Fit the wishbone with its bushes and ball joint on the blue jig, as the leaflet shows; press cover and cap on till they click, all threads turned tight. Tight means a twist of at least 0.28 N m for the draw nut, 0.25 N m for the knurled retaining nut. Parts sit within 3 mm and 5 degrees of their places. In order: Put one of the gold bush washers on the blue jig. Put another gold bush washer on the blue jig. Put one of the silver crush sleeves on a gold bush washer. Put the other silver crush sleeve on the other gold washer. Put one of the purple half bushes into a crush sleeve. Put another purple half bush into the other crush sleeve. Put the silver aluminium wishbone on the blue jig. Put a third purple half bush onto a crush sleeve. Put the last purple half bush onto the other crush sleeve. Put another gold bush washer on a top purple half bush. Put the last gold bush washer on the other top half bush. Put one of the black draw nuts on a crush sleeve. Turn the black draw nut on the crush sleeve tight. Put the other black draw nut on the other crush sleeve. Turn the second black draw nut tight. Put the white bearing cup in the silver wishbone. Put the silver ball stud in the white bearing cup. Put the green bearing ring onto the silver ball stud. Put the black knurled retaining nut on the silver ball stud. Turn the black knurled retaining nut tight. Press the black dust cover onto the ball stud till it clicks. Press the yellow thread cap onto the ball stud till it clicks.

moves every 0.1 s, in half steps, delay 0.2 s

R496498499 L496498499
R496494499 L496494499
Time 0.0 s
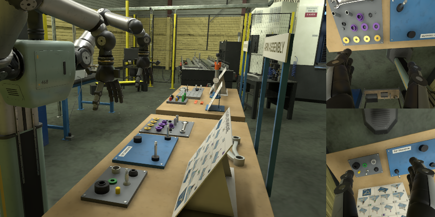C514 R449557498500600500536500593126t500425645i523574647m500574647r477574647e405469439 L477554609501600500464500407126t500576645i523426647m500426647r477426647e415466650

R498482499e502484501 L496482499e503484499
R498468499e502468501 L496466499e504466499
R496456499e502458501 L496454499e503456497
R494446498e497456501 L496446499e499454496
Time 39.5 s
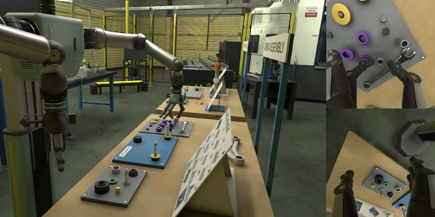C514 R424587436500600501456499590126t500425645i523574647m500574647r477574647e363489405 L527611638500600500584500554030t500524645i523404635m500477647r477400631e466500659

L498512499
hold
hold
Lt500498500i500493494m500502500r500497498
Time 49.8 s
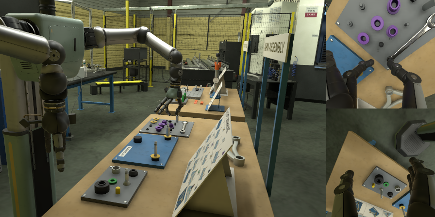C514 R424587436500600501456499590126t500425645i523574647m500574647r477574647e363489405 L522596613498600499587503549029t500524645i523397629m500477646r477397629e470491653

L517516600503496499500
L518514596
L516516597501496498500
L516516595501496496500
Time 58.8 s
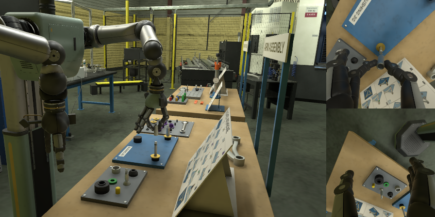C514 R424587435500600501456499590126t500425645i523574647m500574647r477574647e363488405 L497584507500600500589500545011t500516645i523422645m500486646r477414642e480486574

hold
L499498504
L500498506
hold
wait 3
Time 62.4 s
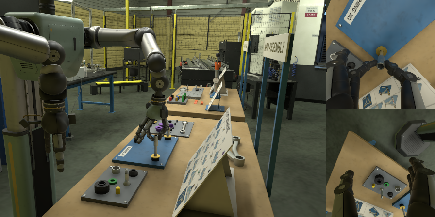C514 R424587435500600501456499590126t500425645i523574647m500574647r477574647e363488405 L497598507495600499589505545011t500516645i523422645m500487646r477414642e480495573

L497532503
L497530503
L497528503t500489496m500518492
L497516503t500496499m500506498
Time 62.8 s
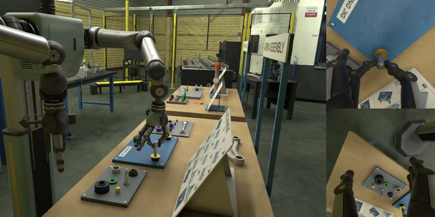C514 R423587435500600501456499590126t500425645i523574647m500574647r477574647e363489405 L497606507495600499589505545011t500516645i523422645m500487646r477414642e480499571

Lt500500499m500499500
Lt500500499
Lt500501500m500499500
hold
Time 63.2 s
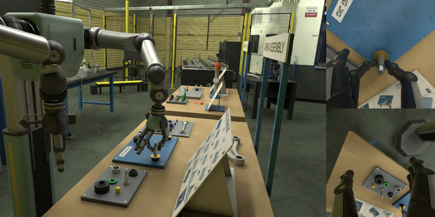C514 R424587435500600501456499590126t500425645i523574647m500574647r477574647e363489405 L497608507495600499589505545015t500518645i523422645m500485647r477414642e480501571

Lt500502500m500497500
Lt500505500i500492496m500495500r500495496
Lt500505500i500486492r500491494
Lt500503500i500486492r500487491
L499494502t500501500i500487491r500490492
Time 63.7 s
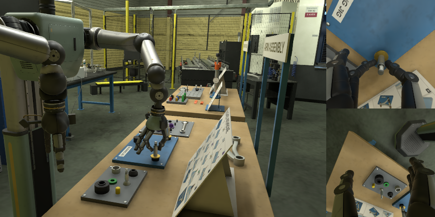C514 R424587435500600501456499590126t500425645i523574647m500574647r477574647e363489405 L497608507495600499589505545021t500521645i523418643m500481647r477412640e480501571

L499474504i500489491
L500452506t500501500i500491493m500498500r500496497
L502432518t500504500m500495500r500497498
L503424533500498500500t500508500m500492500
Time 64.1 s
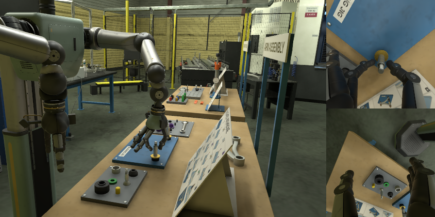C514 R424587435500600501456499590126t500425645i523574647m500574647r477574647e363489405 L497604507495600499589505545025t500523645i523402633m500480647r477404635e480498573

L508440560500488500500r500496496
L512464583502478501500r500496496
L514486597502474501500e514486579
L517500604501474498500
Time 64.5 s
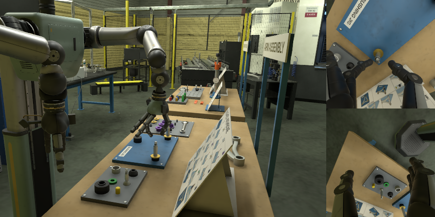C514 R423587435500600501456499590126t500425645i523574647m500574647r477574647e363489405 L499591516496600498586504550039t500529645i523398629m500472647r477400632e484490586

L515506605501474498500
L514506607502474501500
L515504605502476501500
L517506606500476500500
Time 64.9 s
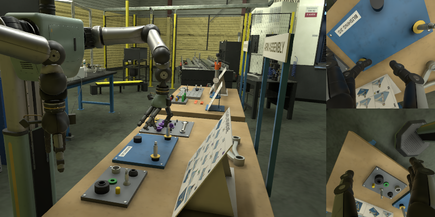C514 R424587435500600501456499590126t500425645i523574647m500574647r477574647e363489405 L503591538497600498575503566041t500530645i523398630m500471647r477398629e485489607

L517506606500476500500e486500580
L517506606503476499500
L516504604503474499500
L515504605501474498500
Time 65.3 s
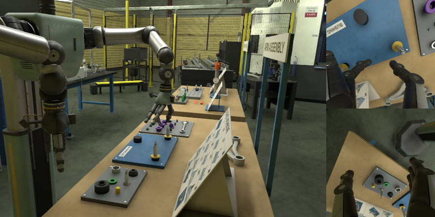C514 R423587435500600501456499590126t500425645i523574647m500574647r477574647e363489405 L507592561498600499562503579041t500531645i523398630m500471647r477398629e482490626

L515506605500476500500
L517506606500476500500e470502564
L517506606503476499500
L517504604503474499500
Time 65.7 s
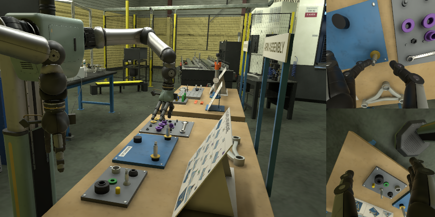C514 R424587435500600501456499590126t500425645i523574647m500574647r477574647e363489405 L512594584498600499545502589041t500531645i523398630m500471647r477398629e476491643

L516506604501474498500
L516506604501476498500
L515514599503476499500
L513522588503476499500e480510527
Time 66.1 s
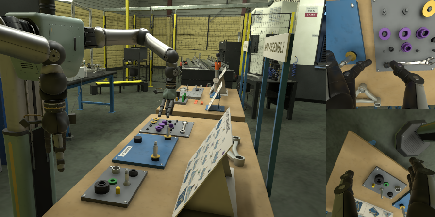C514 R424587435500600501456499590126t500425645i523574647m500574647r477574647e363489405 L516595607500600499527501596041t500531645i523398630m500471647r477398629e468493656

L510532565501482498500e489512513
L506538543501490498500e498512506
L501544526500496500500
L501546515
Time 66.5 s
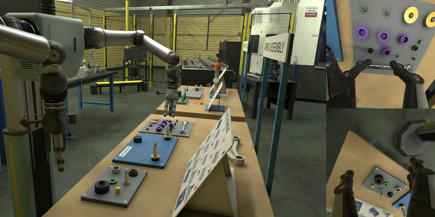C514 R424587436500600501456499590126t500425645i523574647m500574647r477574647e363489405 L519601624500600500513500599041t500531645i523398630m500471647r477398629e465495660

L499542508
L499534502501500498500
L497522501
L497508501
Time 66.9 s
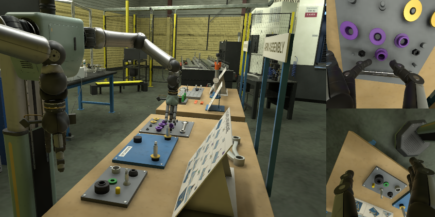C514 R424587436500600501456499590126t500425645i523574647m500574647r477574647e363488405 L520611627499600500511500599041t500531645i523398630m500471647r477398629e466499658

hold
hold
L498498499
hold
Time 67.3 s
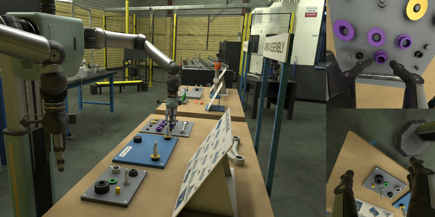C514 R424587436500600501456499590126t500425645i523574647m500574647r477574647e363488405 L520613627500600500511500599041t500531645i523398630m500471647r477398629e466500658

hold
hold
L496498499
L497498497
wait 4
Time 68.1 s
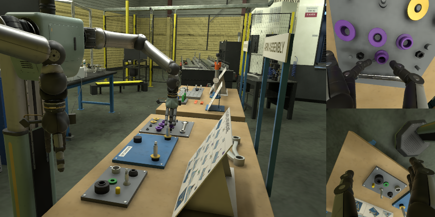C514 R424587436500600501456499590126t500425645i523574647m500574647r477574647e363488405 L520613626500600500511500599041t500531645i523398630m500471647r477398629e466500658

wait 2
L497510503
L497520503
L497522503
L497520501
L497512501
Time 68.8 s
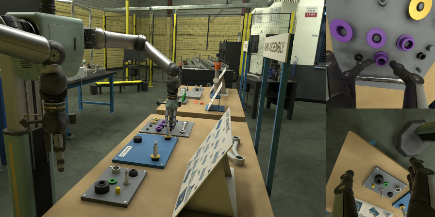C514 R424587436500600501456499590126t500425645i523574647m500574647r477574647e363488405 L520617627500600500511500599041t500531645i523398630m500471647r477398629e467501657

L497502501
hold
Lt500498500m500502500
Lt500494500m500506500
Lt500491500m500509500
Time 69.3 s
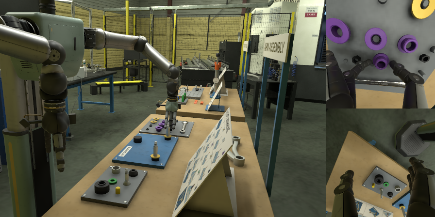C514 R424587436500600501456499590126t500425645i523574647m500574647r477574647e363488405 L520619627500600500511500599041t500530645i523398630m500472647r477398629e467502657

Lt500495500m500506500
Lt500494500m500506500
Lt500497499m500505499
Lt500491497i500502502m500513495r500503503
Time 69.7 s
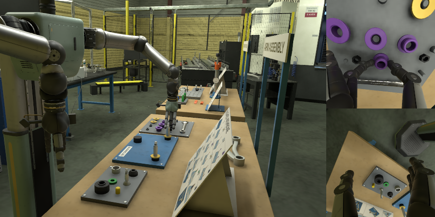C514 R424587436500600501456499590126t500425645i523574647m500574647r477574647e363488405 L520619627500600500511500599028t500524645i523398630m500479647r477398629e467502657

Lt500486495i500505504m500522491r500505505
Lt500484494i500508506m500525489r500506505
Lt500484494i500507505m500526489r500506505
Li500506505r500506505
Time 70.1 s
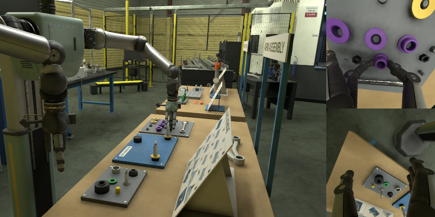C514 R424587436500600501456499590126t500425645i523574647m500574647r477574647e363488405 L520619627500600500511500599025t500522645i523403634m500479647r477401633e467502657

Li500507504r500507505
Lt500485495i500507504r500507505
L497496501i500506504
L498476499i500507504r500505503
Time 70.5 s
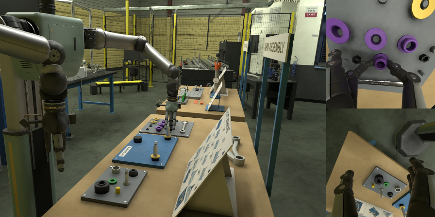C514 R424587436500600501456499590126t500425645i523574647m500574647r477574647e363488405 L520619627500600500511500599025t500522644i523412640m500479647r477409639e467502657

L499452497500502500500
L497436484500508500500
Re504498501 L495432466500514500500i500504502r500503501e503468497
L495440438500528500500e516468478
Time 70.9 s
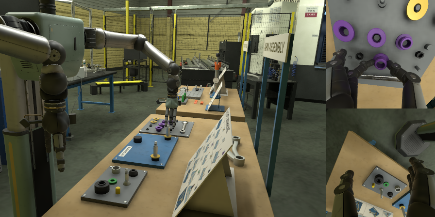C514 R424587436500600501456499590126t500425645i523574647m500574647r477574647e363488405 L519610626500600500514500599025t500522644i523418643m500479647r477414642e466499659

L492450416500540500500i500503501m500527488r500503502
L492458406499546502500r500505502
L492460406499546502500
L491458403500546500500i500501500r500502501
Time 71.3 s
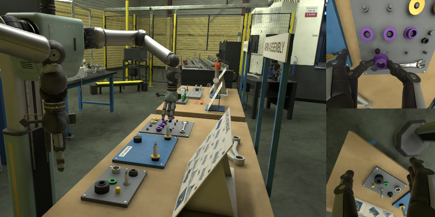C514 R424587436500600501456499590126t500425645i523574647m500574647r477574647e363488405 L518599609500600500540500592025t500522644i523422645m500479647r477418644e469493654

L488460404500546500500r500502501
L490460405500546500500e533468433
L490458405500546500500e532470431
Re504504499 L492460410500544500500e526476433
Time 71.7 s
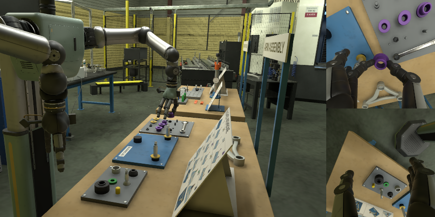C514 R424587436500600501456499590126t500425645i523574647m500574647r477574647e363488405 L516590588500600500569500572025t500522644i523423645m500479647r477422645e476487642

L491466418499540502500e523478432
L495480438499530502500
L495494460500520500500
L496508482500512500500
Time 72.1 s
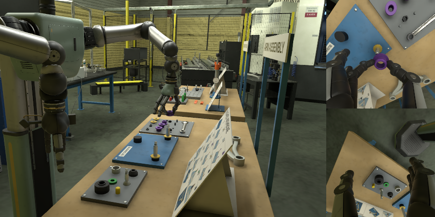C514 R424588435500600501456499590126t500425645i523574647m500574647r477574647e363489405 L514584570500600500587500549025t500522644i523423645m500479647r477422645e481482629

L498514495498504499500
L497512501
L497506503
hold
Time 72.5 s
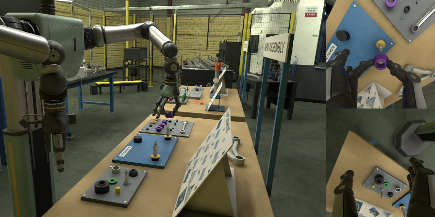C514 R424587435500600501456499590126t500425645i523574647m500574647r477574647e363489405 L514586567500600500589500545025t500522644i523423645m500479647r477422645e482484627

hold
hold
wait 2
L501498504
hold
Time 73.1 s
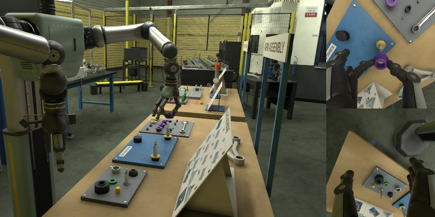C514 R424587435500600501456499590126t500425645i523574647m500574647r477574647e363489405 L514586567500600500589500545025t500522644i523423645m500479647r477422645e481484627

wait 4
L497500501
hold
hold
hold
L494516511499500504500
L491536518499500508500
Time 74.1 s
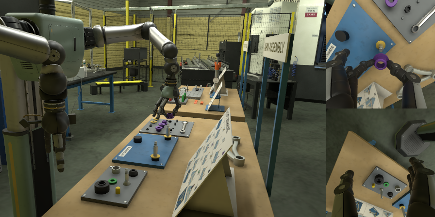C514 R424587435500600501456499590126t500425645i523574647m500574647r477574647e363489405 L514586568500600500589500545025t500522644i523423645m500479647r477422645e481484627

L493544519
L495542513499500504500
L495536509
L497528503
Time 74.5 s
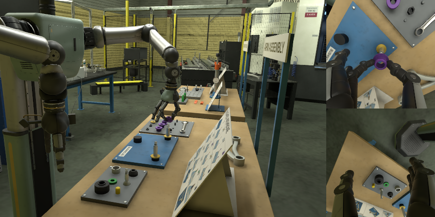C514 R424587435500600501456499590126t500425645i523574647m500574647r477574647e363489405 L513594570496600500589504545025t500522644i523423645m500479647r477422645e482489628

L497518501
L497506501
L497502501t500486496m500528487
hold
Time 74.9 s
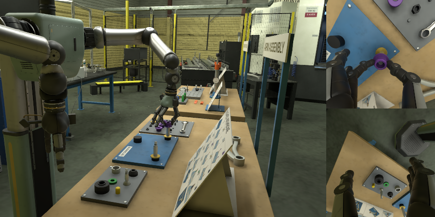C514 R424587435500600501456499590126t500425645i523574647m500574647r477574647e363489405 L513599571495600499589505545025t500522644i523423645m500479647r477422645e482492627

hold
hold
hold
L499502502
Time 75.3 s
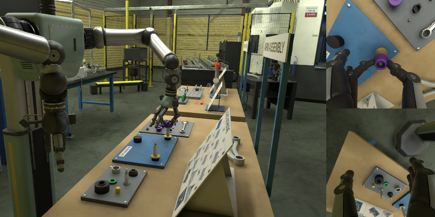C514 R424587435500600501456499590126t500425645i523574647m500574647r477574647e363489405 L513600571495600499589504545025t500522645i523423645m500479647r477422645e482492627

L499504502
L497506503
L497504503
L499504502
L499502502
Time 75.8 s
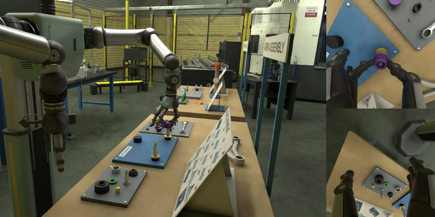C514 R424587435500600501456499590126t500425645i523574647m500574647r477574647e363489405 L513601571495600499589505545025t500522645i523423645m500479647r477422645e482493627

hold
hold
hold
L497512501
L497526501
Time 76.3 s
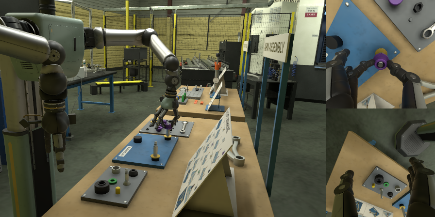C514 R424587435500600501456499590126t500425645i523574647m500574647r477574647e363489405 L513602571495600499589505545025t500522645i523423645m500479647r477422645e482493627

L499532502
L499532502
L499530502
L497528503t500489497m500521491e505514487
